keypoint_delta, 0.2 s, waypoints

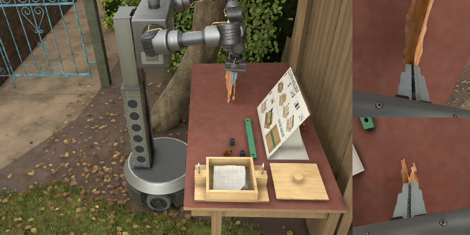R 258 995 1661, -8 100 0, -99 -8 6, 2. L 276 995 1895, -9 100 1, -99 -9 6, 2. Base. Camera 1968, -3 59 80, 100 5 0

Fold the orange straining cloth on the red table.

R481500482496501499487498500 L480501483486498502495501501 B500500500
